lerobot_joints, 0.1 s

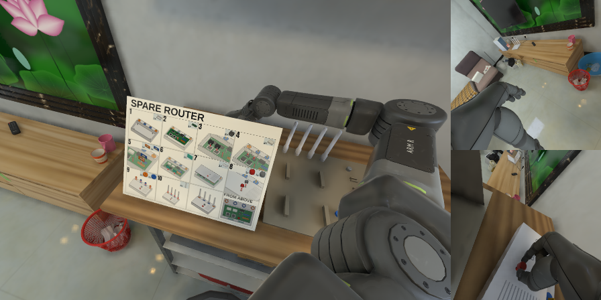R joints 106 83 -110 103 83 -43 10, 487 -423 72, 0 0 -100, 97 23 0, 5, tips 16 33 124, 16 61 126, 6 45 63, -10 43 56, -22 42 51. L joints 85 103 -33 127 99 -95 37, 296 418 327, 0 0 -100, -98 -17 0, 96, tips 15 12 123, 21 -106 124, 4 -106 125, -13 -107 122, -28 -104 102. Torso joints 222. Base. Head -39 40. Camera 111 -54 531, 52 -48 -71, -63 -77 7
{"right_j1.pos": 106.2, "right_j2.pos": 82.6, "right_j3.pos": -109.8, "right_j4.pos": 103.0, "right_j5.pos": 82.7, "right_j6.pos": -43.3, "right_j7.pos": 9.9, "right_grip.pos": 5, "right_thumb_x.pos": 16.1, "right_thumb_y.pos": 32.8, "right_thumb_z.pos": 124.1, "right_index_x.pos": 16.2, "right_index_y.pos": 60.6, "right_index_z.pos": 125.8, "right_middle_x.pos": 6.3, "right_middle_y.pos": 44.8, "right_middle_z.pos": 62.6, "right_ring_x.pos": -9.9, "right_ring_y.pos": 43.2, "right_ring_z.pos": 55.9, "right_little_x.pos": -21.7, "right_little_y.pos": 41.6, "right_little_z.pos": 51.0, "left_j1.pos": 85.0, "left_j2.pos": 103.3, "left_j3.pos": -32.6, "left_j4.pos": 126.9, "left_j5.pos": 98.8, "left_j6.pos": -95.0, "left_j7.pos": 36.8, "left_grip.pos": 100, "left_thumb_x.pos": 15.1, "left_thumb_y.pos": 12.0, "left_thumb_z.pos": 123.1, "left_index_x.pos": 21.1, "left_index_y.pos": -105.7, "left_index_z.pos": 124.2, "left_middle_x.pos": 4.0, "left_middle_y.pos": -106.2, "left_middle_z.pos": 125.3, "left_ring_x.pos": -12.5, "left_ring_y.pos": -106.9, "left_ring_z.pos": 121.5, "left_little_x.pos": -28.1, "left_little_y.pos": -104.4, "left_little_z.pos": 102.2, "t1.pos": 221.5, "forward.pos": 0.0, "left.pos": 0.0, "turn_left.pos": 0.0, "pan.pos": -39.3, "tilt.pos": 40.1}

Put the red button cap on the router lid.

{"right_j1.pos": 105.5, "right_j2.pos": 82.8, "right_j3.pos": -110.0, "right_j4.pos": 102.7, "right_j5.pos": 83.0, "right_j6.pos": -42.0, "right_j7.pos": 9.4, "right_grip.pos": 0, "right_thumb_x.pos": 16.5, "right_thumb_y.pos": 42.7, "right_thumb_z.pos": 121.2, "right_index_x.pos": 17.6, "right_index_y.pos": 50.1, "right_index_z.pos": 122.6, "right_middle_x.pos": 6.3, "right_middle_y.pos": 44.8, "right_middle_z.pos": 62.5, "right_ring_x.pos": -10.0, "right_ring_y.pos": 43.5, "right_ring_z.pos": 55.6, "right_little_x.pos": -21.3, "right_little_y.pos": 41.6, "right_little_z.pos": 51.0, "left_j1.pos": 85.0, "left_j2.pos": 103.3, "left_j3.pos": -32.6, "left_j4.pos": 126.9, "left_j5.pos": 98.8, "left_j6.pos": -95.0, "left_j7.pos": 36.8, "left_grip.pos": 100, "left_thumb_x.pos": 15.1, "left_thumb_y.pos": 12.0, "left_thumb_z.pos": 123.1, "left_index_x.pos": 21.1, "left_index_y.pos": -105.7, "left_index_z.pos": 124.2, "left_middle_x.pos": 4.0, "left_middle_y.pos": -106.2, "left_middle_z.pos": 125.3, "left_ring_x.pos": -12.5, "left_ring_y.pos": -106.9, "left_ring_z.pos": 121.5, "left_little_x.pos": -28.1, "left_little_y.pos": -104.4, "left_little_z.pos": 102.2, "t1.pos": 221.5, "forward.pos": 0.0, "left.pos": 0.0, "turn_left.pos": 0.0, "pan.pos": -39.3, "tilt.pos": 40.1}
